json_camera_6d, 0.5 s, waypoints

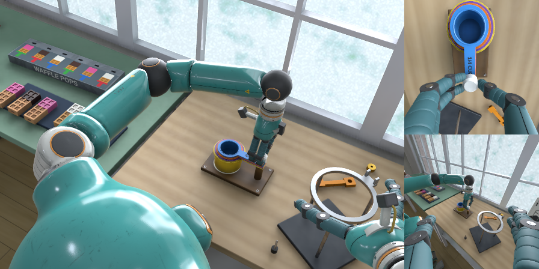R 233 104 728, -11 -40 91, 99 -15 6, 126, tips 0 -75 146, 12 74 147, -12 74 147. L 159 53 1201, -4 71 71, 55 -57 61, 19, tips 0 18 145, 12 -18 146, -12 -19 146. Base. Camera 988, 5 -70 -71
{"right": {"position": [0.233, 0.104, 0.728], "rotation": [-0.114, -0.905, -0.411, 0.987, -0.151, 0.058], "gripper": 0.126, "thumb": [0.000, -0.075, 0.146], "index": [0.012, 0.074, 0.147], "middle": [-0.012, 0.074, 0.147]}, "left": {"position": [0.159, 0.053, 1.201], "rotation": [-0.832, -0.418, 0.366, 0.554, -0.572, 0.605], "gripper": 0.019, "thumb": [0.000, 0.018, 0.145], "index": [0.012, -0.018, 0.146], "middle": [-0.012, -0.019, 0.146]}, "base": [0.000, 0.000, 0.000]}

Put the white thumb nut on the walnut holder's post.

{"right": {"position": [0.233, 0.103, 0.728], "rotation": [-0.117, -0.903, -0.412, 0.986, -0.156, 0.060], "gripper": 0.126, "thumb": [0.000, -0.075, 0.146], "index": [0.012, 0.074, 0.147], "middle": [-0.012, 0.074, 0.147]}, "left": {"position": [0.160, 0.056, 1.201], "rotation": [-0.075, -0.711, 0.699, 0.996, -0.026, 0.081], "gripper": 0.004, "thumb": [0.000, 0.006, 0.140], "index": [0.012, -0.008, 0.143], "middle": [-0.012, -0.008, 0.143]}, "base": [0.000, 0.000, 0.000]}
